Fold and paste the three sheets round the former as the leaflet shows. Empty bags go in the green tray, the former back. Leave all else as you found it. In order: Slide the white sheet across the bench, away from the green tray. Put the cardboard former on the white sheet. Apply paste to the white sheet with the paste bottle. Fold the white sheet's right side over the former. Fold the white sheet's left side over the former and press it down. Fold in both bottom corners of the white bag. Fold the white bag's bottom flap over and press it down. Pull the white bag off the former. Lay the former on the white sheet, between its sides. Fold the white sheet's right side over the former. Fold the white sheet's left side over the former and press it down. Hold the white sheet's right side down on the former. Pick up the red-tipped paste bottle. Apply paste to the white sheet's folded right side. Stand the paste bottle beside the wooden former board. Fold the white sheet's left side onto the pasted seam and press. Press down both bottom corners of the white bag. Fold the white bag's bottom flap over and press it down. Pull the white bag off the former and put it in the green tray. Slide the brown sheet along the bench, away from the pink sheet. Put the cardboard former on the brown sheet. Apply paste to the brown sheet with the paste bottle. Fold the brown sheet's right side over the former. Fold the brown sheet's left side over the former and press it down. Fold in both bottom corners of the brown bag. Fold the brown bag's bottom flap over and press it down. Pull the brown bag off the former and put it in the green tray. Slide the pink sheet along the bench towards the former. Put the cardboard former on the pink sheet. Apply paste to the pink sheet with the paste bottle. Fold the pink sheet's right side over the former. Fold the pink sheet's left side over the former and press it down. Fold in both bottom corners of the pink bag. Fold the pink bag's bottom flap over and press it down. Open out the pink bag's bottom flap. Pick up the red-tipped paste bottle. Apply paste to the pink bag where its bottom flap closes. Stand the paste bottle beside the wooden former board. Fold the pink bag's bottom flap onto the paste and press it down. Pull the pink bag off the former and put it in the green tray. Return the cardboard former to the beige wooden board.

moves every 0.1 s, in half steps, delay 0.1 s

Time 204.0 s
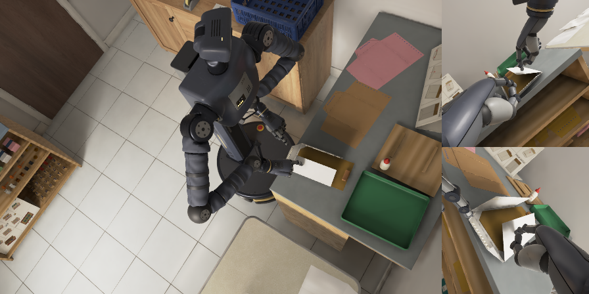C564 R473903381517599500599483501000t533578594i529609622m506540564r490538559l478538555e388835323 L466902423529591469437542565000t532422595i529391622m506460564r490463559l478463555e492864513

hold
L499500502
hold
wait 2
R501506494500498500500
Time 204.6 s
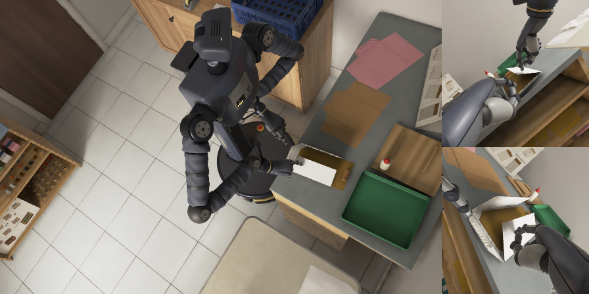C564 R472903381517599500599483501000t533578594i529609622m506540564r490538559l478538555e388835323 L466902423529591469437542565000t532422595i529391622m506460564r490463559l478463555e492864513

R502514487500494500500
R502518483500490500500
R500518482500488500500 L502502496498498499500
R501520480500488500500 L508504488496492496500
